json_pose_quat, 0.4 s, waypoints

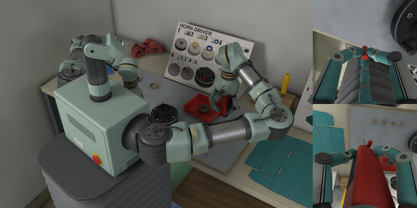R 449 -175 1053, 0 2 -100, 26 96 2, 39, tips 0 -26 144, 27 11 145, -24 12 145. L 310 215 893, 0 -1 -100, 89 -46 0, 7, tips 0 12 146, 10 -6 145, -10 -6 146. Base. Camera -456 -784 1986, 51 57 -64, 71 -70 -5
{"right": {"position": [0.449, -0.175, 1.053], "rotation": [0.001, -0.132, -0.991, -0.010], "gripper": 0.039, "thumb": [0.000, -0.026, 0.144], "index": [0.027, 0.011, 0.145], "middle": [-0.024, 0.012, 0.145]}, "left": {"position": [0.310, 0.215, 0.893], "rotation": [0.002, 0.855, 0.518, -0.003], "gripper": 0.007, "thumb": [0.000, 0.012, 0.146], "index": [0.010, -0.006, 0.145], "middle": [-0.010, -0.006, 0.146]}, "base": [0.000, 0.000, 0.000]}

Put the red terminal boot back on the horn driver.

{"right": {"position": [0.449, -0.175, 1.054], "gripper": 0.024, "thumb": [-0.001, -0.004, 0.134], "index": [-0.008, -0.005, 0.124], "middle": [0.010, -0.003, 0.123]}, "left": {"position": [0.348, 0.147, 0.939], "rotation": [0.005, 0.855, 0.518, -0.011], "gripper": 0.011, "thumb": [0.000, -0.009, 0.134], "index": [-0.013, 0.007, 0.128], "middle": [0.015, 0.008, 0.127]}}
